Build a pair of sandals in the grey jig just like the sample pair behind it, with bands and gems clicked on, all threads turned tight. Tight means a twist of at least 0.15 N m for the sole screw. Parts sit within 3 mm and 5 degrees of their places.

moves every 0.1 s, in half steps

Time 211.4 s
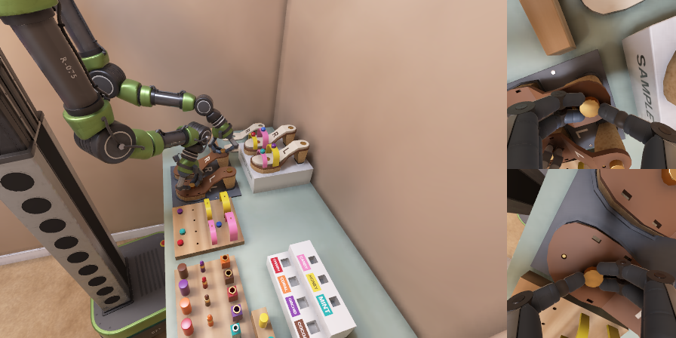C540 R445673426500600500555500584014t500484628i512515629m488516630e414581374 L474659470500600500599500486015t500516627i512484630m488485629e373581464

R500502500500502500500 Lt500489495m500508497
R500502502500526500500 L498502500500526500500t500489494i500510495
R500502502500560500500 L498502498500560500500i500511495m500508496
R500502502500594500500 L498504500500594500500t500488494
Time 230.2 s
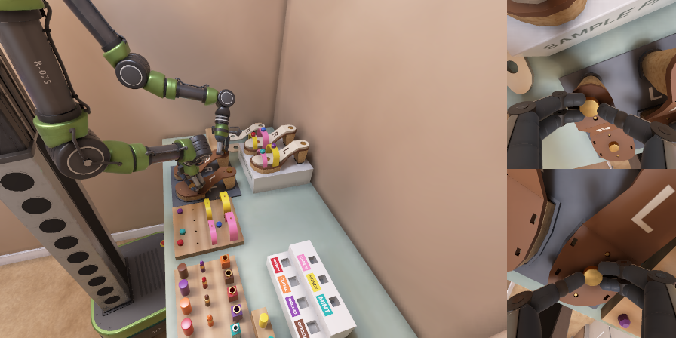C540 R445673427501600499577499436016t500484627i512516630m488517630e405582361 L473659469501600501474501403014t500516627i512485630m488485630e396573470

R500502502502646500500 L496502501500644502500
R500502502502642500500 L496502501500642502500
R500502500504630501500 L496500501500630502500
R500502500502618498500 L498500500502620502500
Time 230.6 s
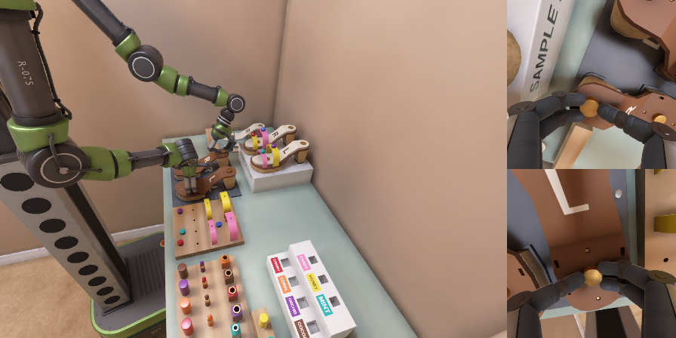C540 R445673427500600499511499401016t500484628i512516630m488517630e397580352 L473659470501600500415501448014t500515627i512484630m488485630e409566470

R500500500504594499500t500506497i500494497m500494497 L498500500502594502500t500495498i500506498m500505498
R500498502504558499500t500501500i500499500m500499500 L498498500502560502500t500500499i500501500m500501500
R500498502504510499500t500498500i500501500m500501500 L498496500500510502500t500501500i500499500m500499500
R498498502500460500500t500497500i500503500m500503500 L498498498500460500500t500502500i500498500m500497500
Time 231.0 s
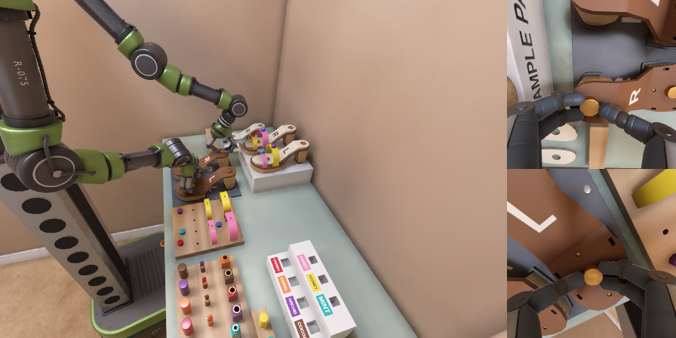C540 R446672427500600500482500402019t500482628i512517631m488518631e396579348 L472659470500600500403500475017t500517627i512483631m488483631e414563467

R498498502500422500500t500497500i500504500m500504500 L500498498500422500500t500503499i500497499m500496499
R496500501500394500500i500503500m500503500 L500500498500394498500i500497499
R496500501502374500500t500498500i500503500m500502500 L500500498500376500500t500502500
R496500501502364500500t500498501 L500502498498364498500t500501501i500498500m500498500
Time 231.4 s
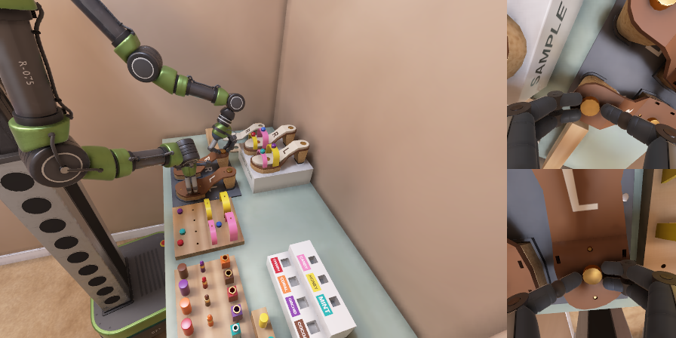C540 R445672427500600499538499407025t500479628i512521631m488521631e397581353 L473658469500600501432501427023t500520627i512480630m488480630e408566470

R498500502502358500500t500498501 L500500498498358500500t500502502i500498501m500498501
R498500500502356500500 L498502500498356500500t500502502
R498500500500356500500 L498500500498356500500
R498500498498356502500 L498502500498356498500t500501501
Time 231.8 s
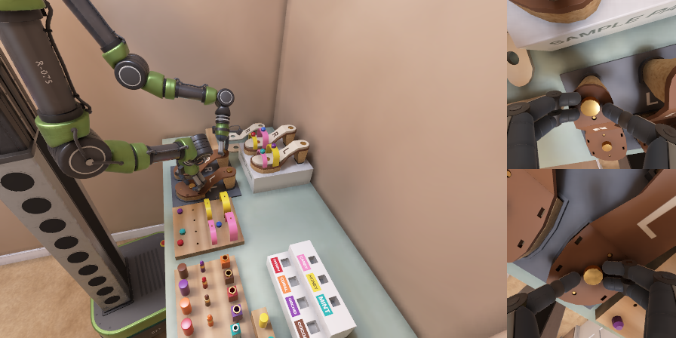C540 R445672427501600501592499462027t500478629i512522631m488522631e405582361 L473658470500600501505501400026t500522629i512479630m488478630e395574470

R498502498498356502500 L498500500498356498500t500501501
R498502498498356502500 L498502500498356498500
R498504498498356500500t500502501i500498500m500497500 L498504498498356498500t500498501i500502500m500502500
R498504498498364500500t500504501i500495500m500495500 L500504498500364498500t500495500i500505500m500505500
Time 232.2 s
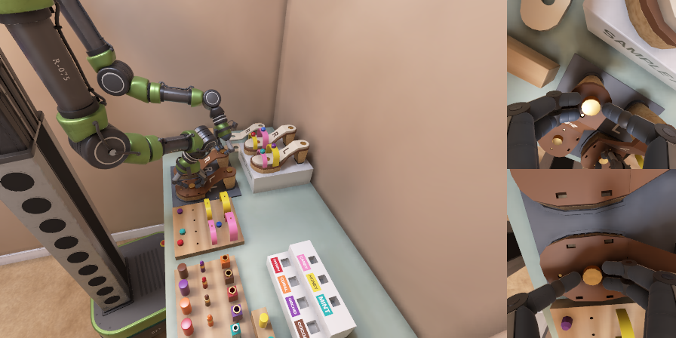C540 R445672427501600501592499539025t500479629i512521631m488520631e412582370 L473658470499600500575501434025t500521629i512479631m488479630e380579467

R500504498498372500500t500505500m500495500 L500506498500372498500
R500504498498392502500t500505500i500495500m500495500 L500506500501394496500t500495500i500505500m500505500
R500504498498428502500t500500501i500498500m500498500 L502506500501430496500t500499500i500501500m500501500
Rt500504498i500497499m500497498 Lt500494497i500505498m500504498
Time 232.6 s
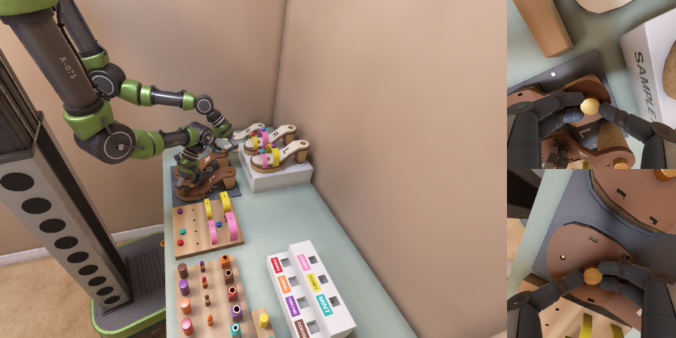C540 R445672426500600500557500582018t500482630i512517631m488517631e414581374 L474659470500600500598500483018t500517629i512482631m488484630e374580464

Rt500509494i500494497m500492496 Lt500489493i500509495m500507496
Rt500514490i500490494m500489493 L498504500t500487492i500512494m500510495
Rt500513491m500489494
Rt500513493i500489495m500488494 Lt500488493i500512494m500511495
